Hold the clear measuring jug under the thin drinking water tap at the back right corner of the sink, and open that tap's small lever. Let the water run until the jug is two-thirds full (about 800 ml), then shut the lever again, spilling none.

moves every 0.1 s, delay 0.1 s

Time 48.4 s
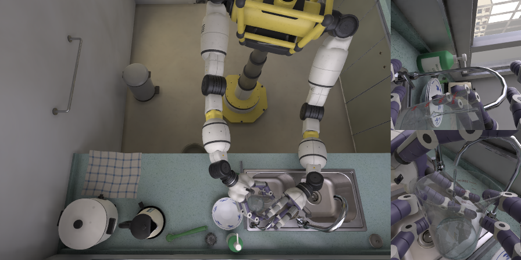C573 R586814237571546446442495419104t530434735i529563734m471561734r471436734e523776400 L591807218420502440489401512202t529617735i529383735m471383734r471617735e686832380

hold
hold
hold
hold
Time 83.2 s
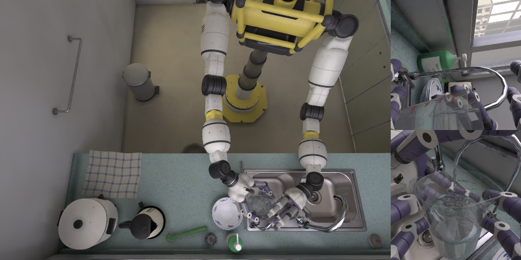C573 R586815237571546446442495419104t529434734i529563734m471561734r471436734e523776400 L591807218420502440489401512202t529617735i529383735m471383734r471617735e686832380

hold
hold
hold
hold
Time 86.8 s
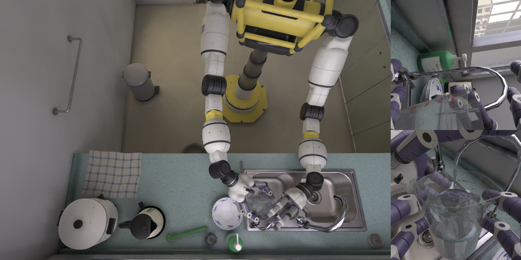C573 R586815237571546446442495419104t529434734i529563734m471561734r471436734e523776400 L591807218420502440489401512202t529617735i529383735m471383734r471617735e686832380

hold
hold
hold
hold
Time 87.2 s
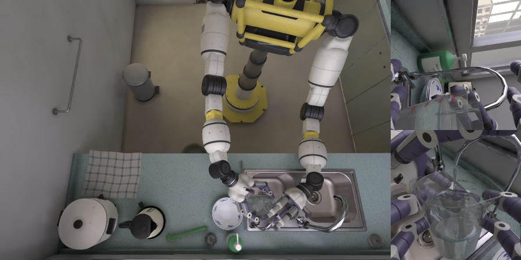C573 R586815237571546446442495419104t529434734i529563734m471561734r471436734e523776400 L591807218420502440489401512202t529617735i529383735m471383734r471617735e686832380

hold
hold
hold
hold
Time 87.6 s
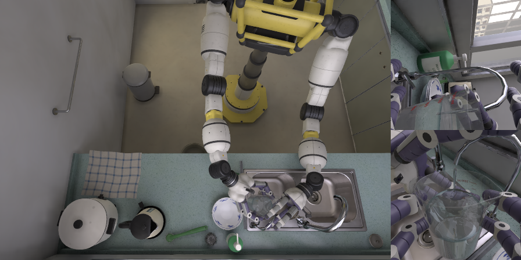C573 R586815237571546446442495419104t529434734i529563734m471561734r471436734e523776400 L591807218420502440489401512202t529617735i529383735m471383734r471617735e686832380

hold
hold
hold
hold
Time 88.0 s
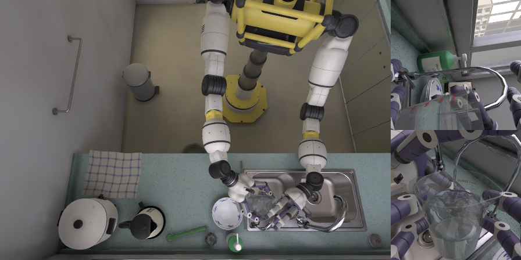C573 R586815237571546446442495419104t529434734i529563734m471561734r471436734e523776400 L591807218420502440489401512202t529617735i529383735m471383734r471617735e686832380

hold
hold
hold
hold
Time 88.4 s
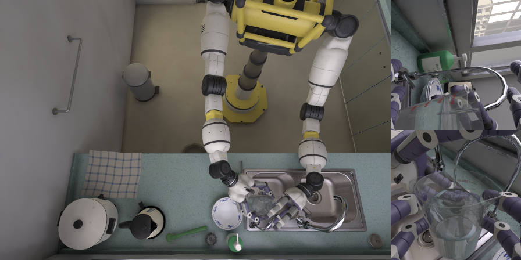C573 R586815237571546446442495419104t529434734i529563734m471561734r471436734e523776400 L591807218420502440489401512202t529617735i529383735m471383734r471617735e686832380

hold
hold
hold
hold
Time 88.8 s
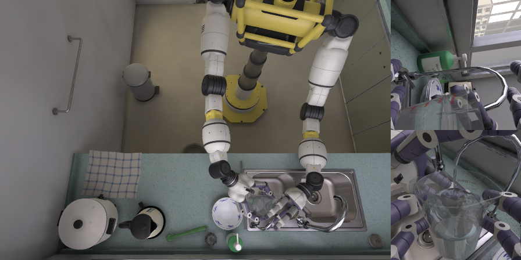C573 R586815237571546446442495419104t529434734i529563734m471561734r471436734e523776400 L591807218420502440489401512202t529617735i529383735m471383734r471617735e686832380

hold
hold
hold
hold
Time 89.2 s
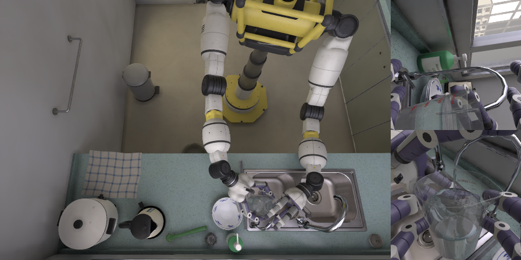C573 R586815237571546446442495419104t529434734i529563734m471561734r471436734e523776400 L591807218420502440489401512202t529617735i529383735m471383734r471617735e686832380

hold
hold
hold
hold
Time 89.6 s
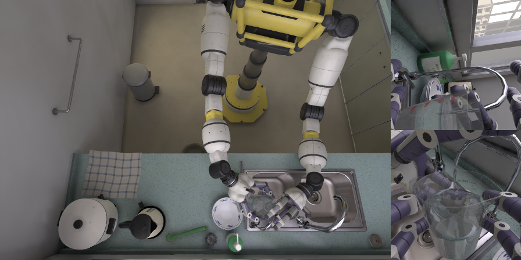C573 R586815237571546446442495419104t529434734i529563734m471561734r471436734e523776400 L591807218420502440489401512202t529617735i529383735m471383734r471617735e686832380

hold
hold
hold
hold
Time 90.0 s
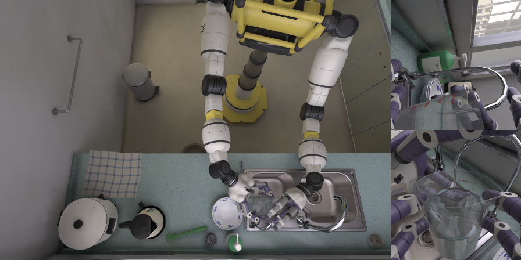C573 R586815237571546446442495419104t529434734i529563734m471561734r471436734e523776400 L591807218420502440489401512202t529617735i529383735m471383734r471617735e686832380

hold
hold
hold
hold
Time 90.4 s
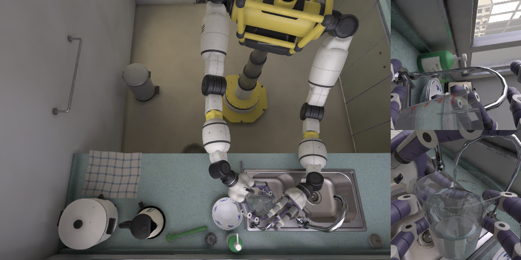C573 R586815237571546446442495419104t529434734i529563734m471561734r471436734e523776400 L591807218420502440489401512202t529617735i529383735m471383734r471617735e686832380

hold
hold
hold
hold
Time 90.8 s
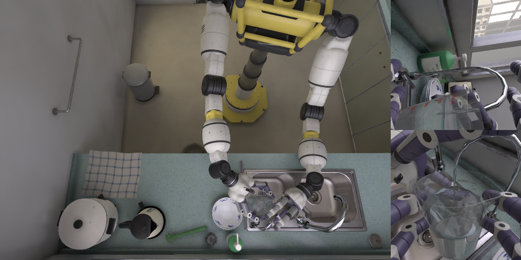C573 R586815237571546446442495419104t529434734i529563734m471561734r471436734e523776400 L591807218420502440489401512202t529617735i529383735m471383734r471617735e686832380

hold
hold
hold
hold
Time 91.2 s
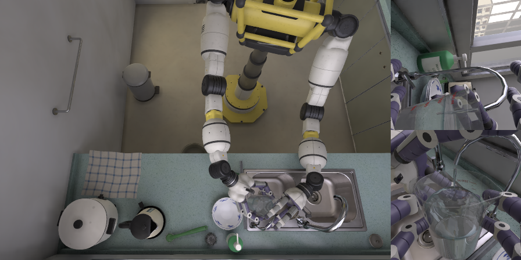C573 R586815237571546446442495419104t529434734i529563734m471561734r471436734e523776400 L591807218420502440489401512202t529617735i529383735m471383734r471617735e686832380

hold
hold
hold
hold
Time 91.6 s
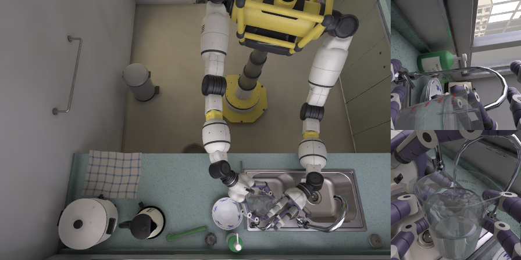C573 R586815237571546446442495419104t529434734i529563734m471561734r471436734e523776400 L591807218420502440489401512202t529617735i529383735m471383734r471617735e686832380

hold
hold
hold
hold
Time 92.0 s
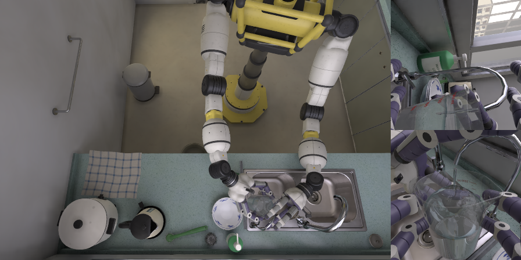C573 R586815237571546446442495419104t529434734i529563734m471561734r471436734e523776400 L591807218420502440489401512202t529617735i529383735m471383734r471617735e686832380

hold
hold
hold
hold
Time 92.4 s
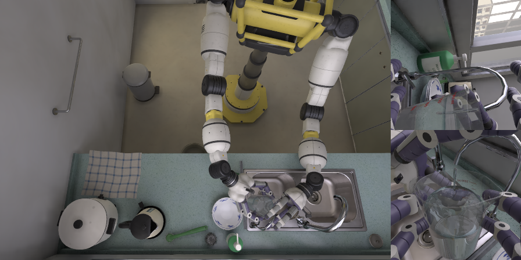C573 R586815237571546446442495419104t529434734i529563734m471561734r471436734e523776400 L591807218420502440489401512202t529617735i529383735m471383734r471617735e686832380

hold
hold
hold
hold
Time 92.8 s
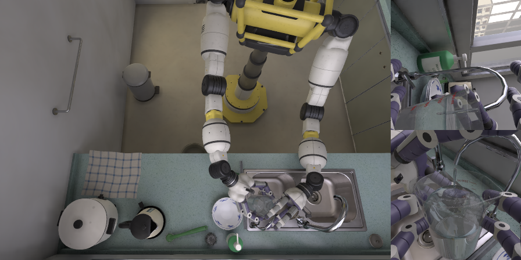C573 R586815237571546446442495419104t529434734i529563734m471561734r471436734e523776400 L591807218420502440489401512202t529617735i529383735m471383734r471617735e686832380

hold
hold
hold
hold
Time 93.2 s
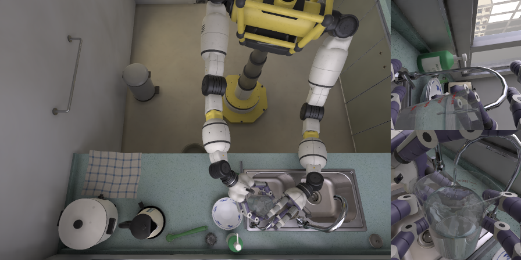C573 R586815237571546446442495419104t529434734i529563734m471561734r471436734e523776400 L591807218420502440489401512202t529617735i529383735m471383734r471617735e686832380

hold
hold
hold
hold
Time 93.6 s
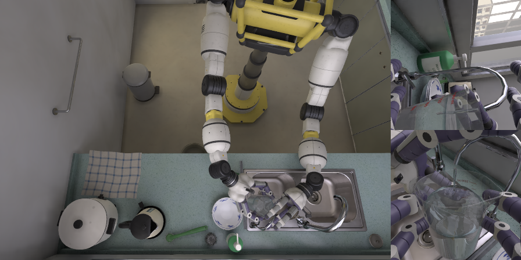C573 R586815237571546446442495419104t529434734i529563734m471561734r471436734e523776400 L591807218420502440489401512202t529617735i529383735m471383734r471617735e686832380

hold
hold
hold
L500499500
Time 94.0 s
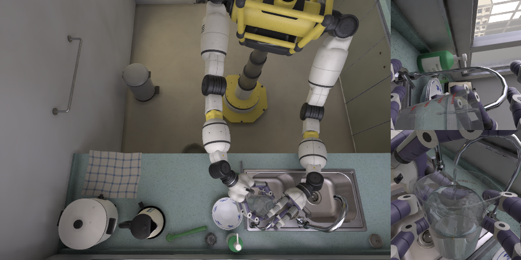C573 R586815237571546446442495419104t529434734i529563734m471561734r471436734e523776400 L591807218420502440489401512202t529617735i529383735m471383734r471617735e686832380

hold
hold
hold
hold
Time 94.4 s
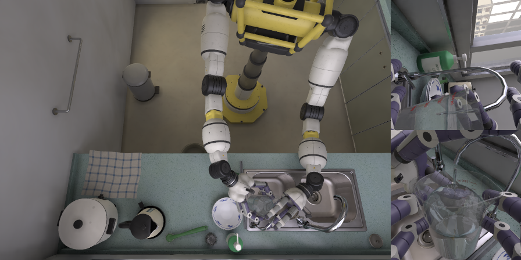C573 R586815237571546446442495419104t529434734i529563734m471561734r471436734e523776400 L591807218420502440489401512202t529617735i529383735m471383734r471617735e686832380

hold
hold
hold
hold
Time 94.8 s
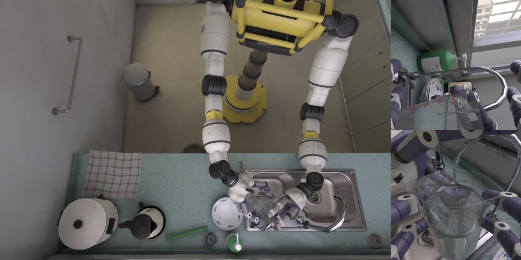C573 R586815237571546446442495419104t529434734i529563734m471561734r471436734e523776400 L591807218420502440489401512202t529617735i529383735m471383734r471617735e686832380

hold
hold
hold
hold
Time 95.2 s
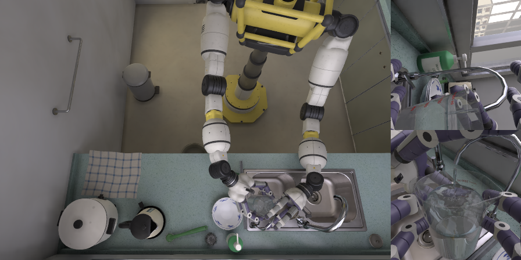C573 R586815237571546446442495419104t529434734i529563734m471561734r471436734e523776400 L591807218420502440489401512202t529617735i529383735m471383734r471617735e686832380

hold
hold
hold
hold
